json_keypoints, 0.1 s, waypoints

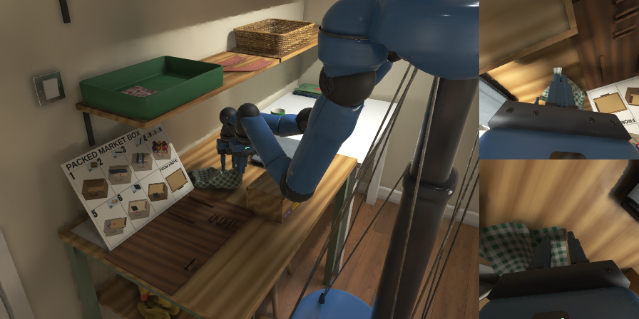R 616 -156 27, 1 1 -100, -74 -67 -2, 34. L 479 -23 123, 14 -2 -99, 57 82 6, 2. Base. Camera -124 996 815, 45 -75 -48, -86 -51 0
{"right": {"points": [614.4, -157.8, 147.3, 636.0, -138.3, 27.9, 596.2, -174.0, 26.8]}, "left": {"points": [462.4, -20.1, 241.6, 485.0, -13.9, 123.4, 472.6, -31.7, 122.1]}, "base": [0.0, 0.0, 0.000]}

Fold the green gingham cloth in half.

{"right": {"points": [614.2, -158.1, 141.3, 636.1, -138.4, 21.9, 596.1, -173.9, 20.7]}, "left": {"points": [462.1, -20.5, 242.1, 484.7, -14.9, 124.0, 473.4, -31.3, 122.7]}, "base": [0.3, -0.3, 0.000]}
